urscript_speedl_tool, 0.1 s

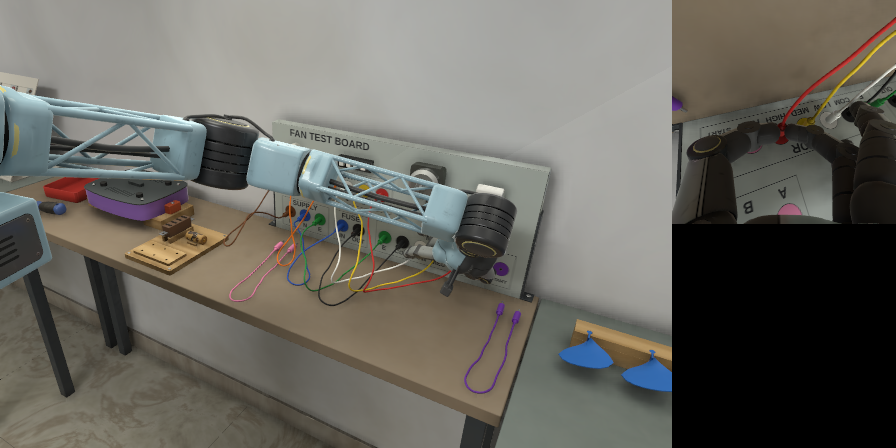R 266 537 881, 7 70 71, -85 -33 41, 4, tips 0 -17 158, 30 95 176, 0 11 162, -30 94 176. Camera 601, 1 45 89, 100 -2 0

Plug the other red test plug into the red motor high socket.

speedl(in_tool([0.003, 0.004, 0.002, 0.00, 0.00, 0.00]), a=5)
rq_move(255)
set_thumb([0.000, 0.021, -0.020])
set_index([0.000, 0.000, 0.000])
set_middle([0.000, -0.025, -0.034])
set_ring([0.000, 0.000, 0.000])
